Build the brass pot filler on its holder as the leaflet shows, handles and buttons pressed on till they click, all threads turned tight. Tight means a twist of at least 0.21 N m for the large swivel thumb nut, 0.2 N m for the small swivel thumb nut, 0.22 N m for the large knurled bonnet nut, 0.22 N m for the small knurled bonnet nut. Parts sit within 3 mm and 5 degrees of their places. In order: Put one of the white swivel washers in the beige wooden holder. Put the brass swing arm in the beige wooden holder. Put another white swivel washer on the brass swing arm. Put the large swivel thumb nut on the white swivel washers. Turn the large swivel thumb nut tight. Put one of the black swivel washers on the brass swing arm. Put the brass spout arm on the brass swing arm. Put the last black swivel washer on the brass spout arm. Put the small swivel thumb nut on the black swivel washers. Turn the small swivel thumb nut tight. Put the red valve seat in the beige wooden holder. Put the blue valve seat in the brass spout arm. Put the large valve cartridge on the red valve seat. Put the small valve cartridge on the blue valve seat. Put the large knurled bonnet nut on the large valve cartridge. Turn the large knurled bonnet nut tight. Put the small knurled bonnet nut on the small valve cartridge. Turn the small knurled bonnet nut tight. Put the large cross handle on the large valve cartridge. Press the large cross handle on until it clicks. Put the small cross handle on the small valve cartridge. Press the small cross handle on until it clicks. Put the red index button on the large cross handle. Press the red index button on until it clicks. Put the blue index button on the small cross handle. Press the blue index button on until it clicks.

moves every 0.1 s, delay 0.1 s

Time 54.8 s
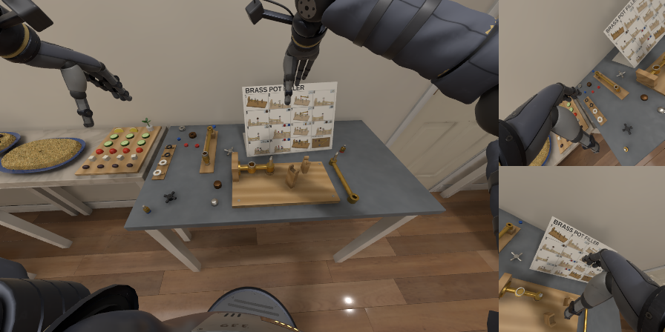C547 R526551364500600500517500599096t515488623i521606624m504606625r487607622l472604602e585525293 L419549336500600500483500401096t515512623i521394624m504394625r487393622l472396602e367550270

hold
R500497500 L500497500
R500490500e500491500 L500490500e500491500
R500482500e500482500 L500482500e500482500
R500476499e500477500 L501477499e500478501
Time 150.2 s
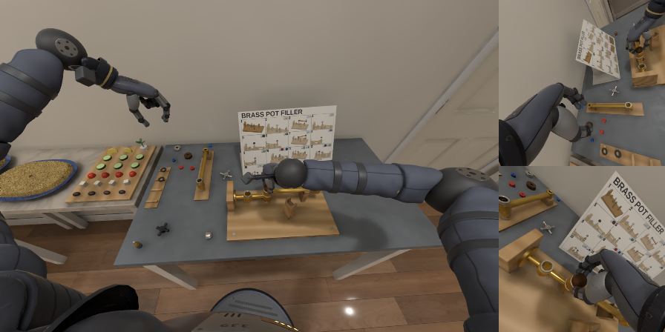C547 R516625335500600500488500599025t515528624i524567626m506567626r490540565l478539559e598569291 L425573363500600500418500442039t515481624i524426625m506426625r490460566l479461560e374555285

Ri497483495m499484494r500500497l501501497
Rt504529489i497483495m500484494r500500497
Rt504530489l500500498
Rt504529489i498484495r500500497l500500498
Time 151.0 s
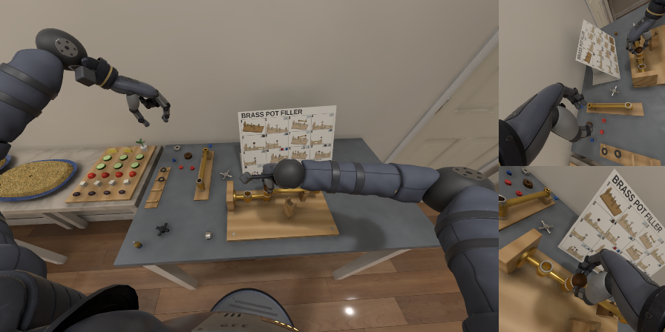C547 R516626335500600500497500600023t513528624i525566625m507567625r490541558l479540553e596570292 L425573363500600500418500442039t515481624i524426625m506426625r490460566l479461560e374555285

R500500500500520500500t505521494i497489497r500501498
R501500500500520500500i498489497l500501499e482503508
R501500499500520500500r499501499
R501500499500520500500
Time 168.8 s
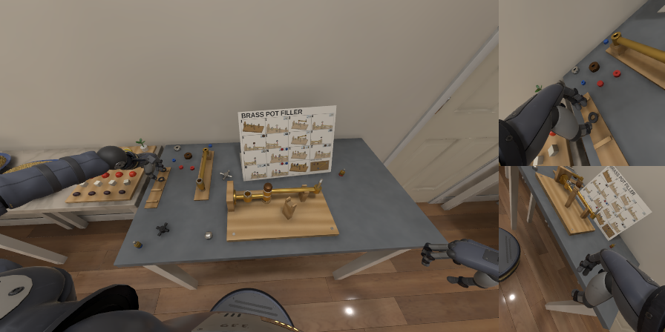C547 R622626269500600501442500582037t514521624i524573626m506573625r490540566l479539559e622562175 L400638363500600500499500400033t515477624i524429625m506429625r490460566l478461560e367563270

L500516500
L501519500
L500518501
L500515500
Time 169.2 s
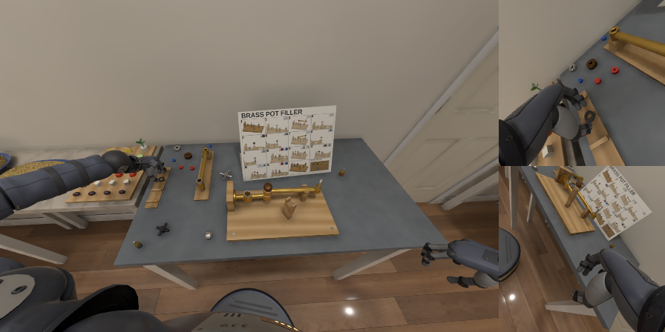C547 R622626269500600500442500582037t514521624i524573626m506573625r490540566l479539559e622562175 L400645363500600500499500400033t515477624i524429625m506429625r490460566l478461560e368566272

L500509500
L500504500
hold
hold
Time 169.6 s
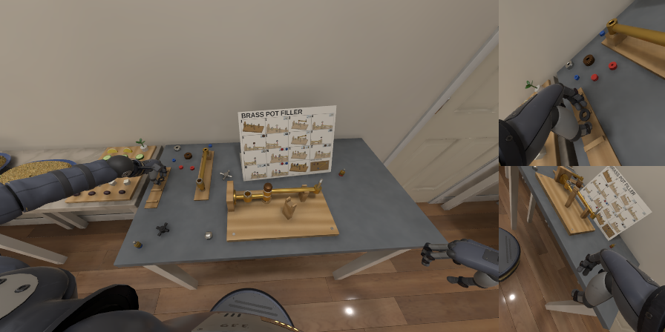C547 R622626269500600500442500582037t514521624i524573626m506573625r490540566l479539559e622562176 L400648363500600500499500400033t515477624i524429625m506429625r490460566l478461560e368567272

Lt500497500i500503500m500504500
Lt500496500i500504500m500505500
Lm500505500
Lt500497500i500504500m500505500
Lt500497500i500504500m500505500
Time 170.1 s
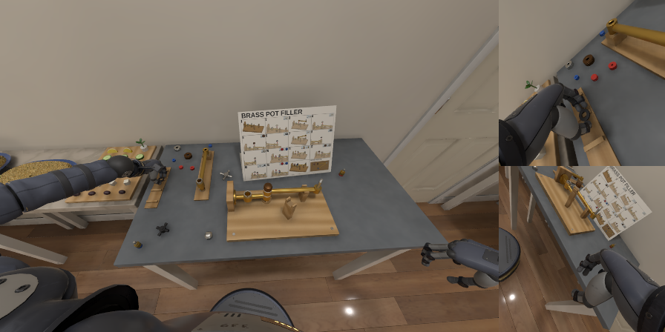C547 R622626269500600500442500582037t514521624i524573626m506573625r490540566l479539559e622562176 L400648363500600500499500400025t515473624i524433625m506434625r490460566l478461560e368567272

Li500504500m500502500
Lt500502500i500504500m500500499
Lt500499500i500499500m500502499l500500499
Lt500492498i500502499m500505498r500500499
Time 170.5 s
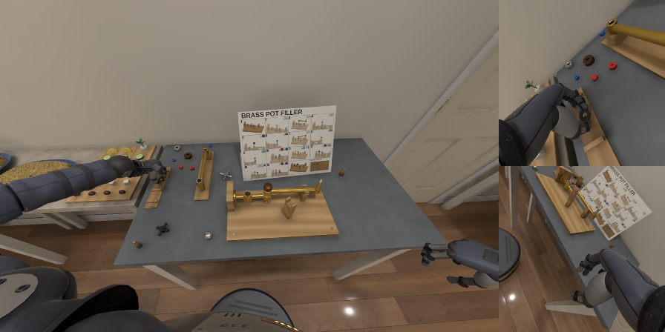C547 R622626269500600500442500582037t514521624i524573626m506573625r490540566l479539559e622562176 L400648363500600500499500400023t515474624i524436625m506436625r490460566l478461560e368567272

Lt501485497i499504499m500508498r500500497l501500497
Lt501485496i499506498
Lt500489497i499505499r500500497l501499497
Li499506498r500500497l501500497
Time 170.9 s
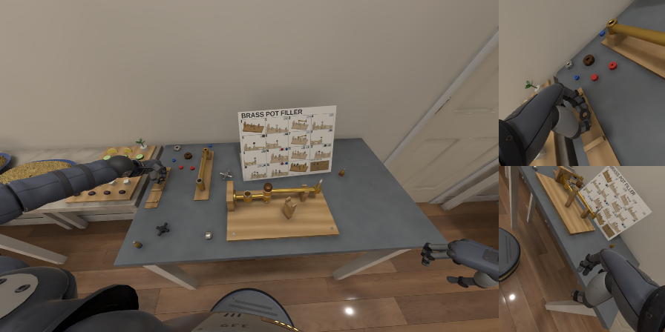C547 R622626269500600500442500582037t514521624i524573626m506573625r490540566l479539559e622562176 L400648363500600500499500400020t516471624i524436625m507437625r490460563l479461557e368567272

Ll501500498
Lt500489497r500500497l500500498
L500499500
L500494500t500487497r500499497l500500498
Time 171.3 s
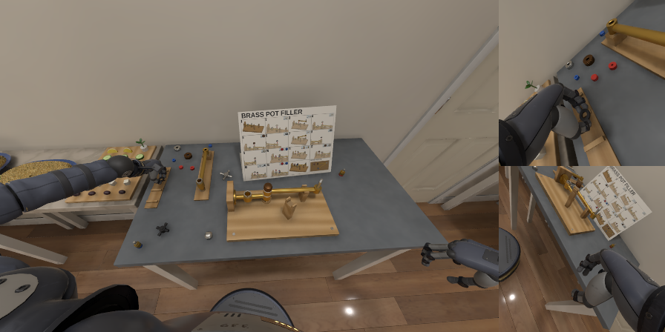C547 R622626269500600500442500582037t514521624i524573626m506573625r490540566l479539559e622562176 L400648363500600500499500400020t516472624i523437625m507437625r490460560l479460555e368567272

L500487500m499507497l500499498
L504484499r500499498l500499498
L510483499500501500500l500499498
L523483498500504500500t500486496r500499499
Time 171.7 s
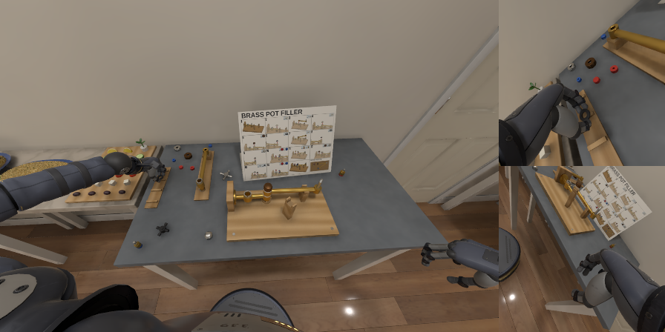C547 R622626269500600500442500582037t514521624i524573626m506573625r490540566l479539559e623562176 L402643363500600500498500400019t516472624i523437625m506438625r490459557l478459552e368565271

L535483497500506500500m500508497l500499499e502497506
L544483496500507500500i499506499r499499499e505499512
L548482496500507500500r499499499
L549483495499507500500t500485496i499507498r499499499
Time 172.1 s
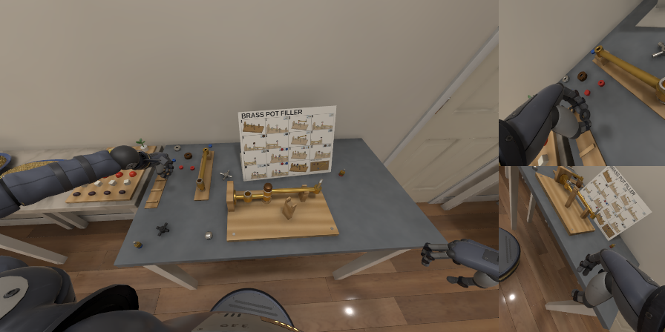C547 R622626269500600500442500582037t514521624i524573626m506573625r490540566l479539559e622562176 L418635362500600501489501401019t516471624i523436625m506438625r490458556l478458551e369565275

L549482495499508500500
L549482495500508500500r500499500
L549482495500508500500
L549483495500508500500
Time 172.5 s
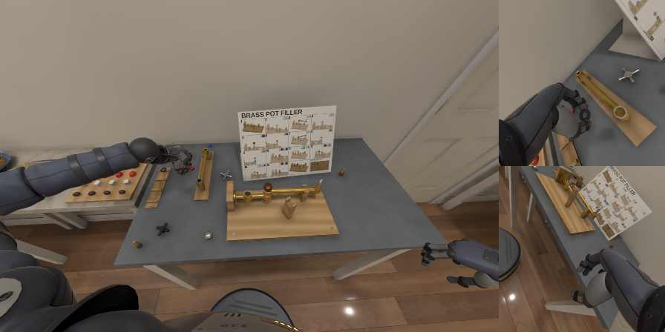C547 R622626269500600500442500582037t514521624i524573626m506573625r490540566l479539559e623562176 L439627359500600500478500402019t515471624i523437625m506438625r490457556l478458551e374568283

L549483494500508499500e518504525
L549483494500508499500e521502527
L549484494500508500500e523502528
L550485493500508500500
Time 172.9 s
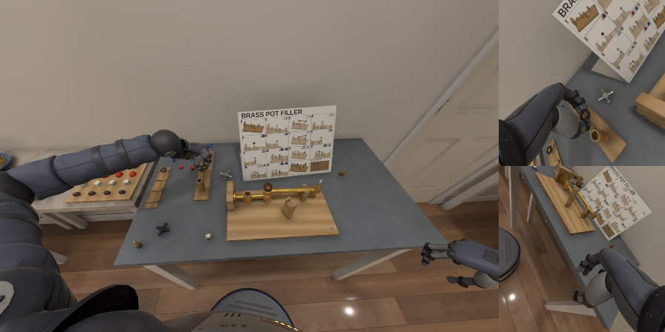C547 R622626269500600500442500582037t514521624i524573626m506573625r490540566l479539559e622562176 L461620357500600500466501406019t515471624i523437625m506438625r490457556l478458551e383569295

L550485493500508500500
L550485493500508500500
L550486493500509500500
L550487493500509500500
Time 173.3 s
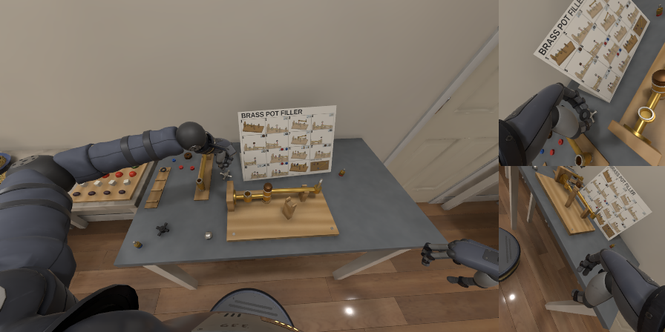C547 R622626269500600500442500582037t514521624i524573626m506573625r490540566l479539559e622562175 L483613353500600500455500411019t515471624i523437625m506438625r490457556l478458551e396571307

L550489492500508500500e537497524
L550490492500508499500e539495522
L550491492500508499500
L551492491500508500500
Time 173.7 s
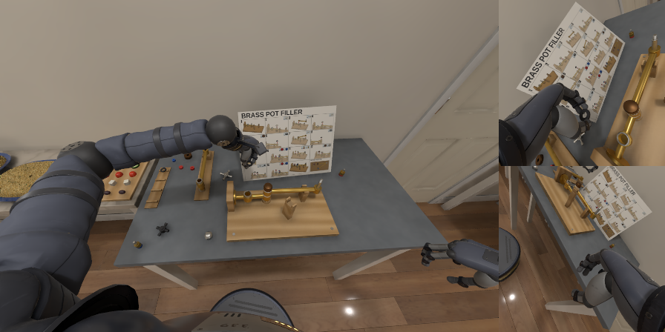C547 R622626269500600500442500582037t514521624i524573626m506573625r490540566l479539559e622562175 L505608350500600500444500417019t515471624i523437625m506438625r490457556l478458551e413570316

L551493491500508500500
L551496490500508500500
L551498490500508500500e544497509
L551500490500508499500e544497506
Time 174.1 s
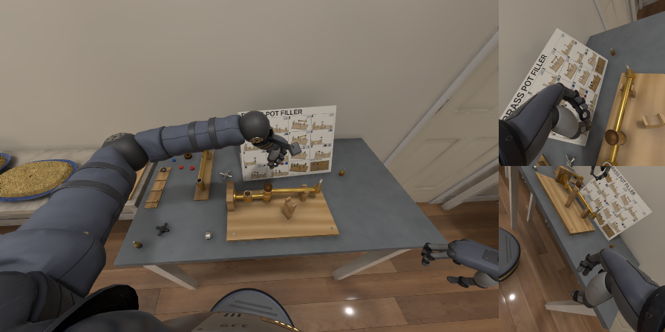C547 R622626269500600500442500582037t514521624i524573626m506573625r490540566l479539559e622562175 L527606345499600500434500425019t515471624i523437625m506438625r490457556l478458551e433569322

L550502490501508499500e544499503
L549506489501508500500
L548509489500507500500m500509496
L543511490500506499500
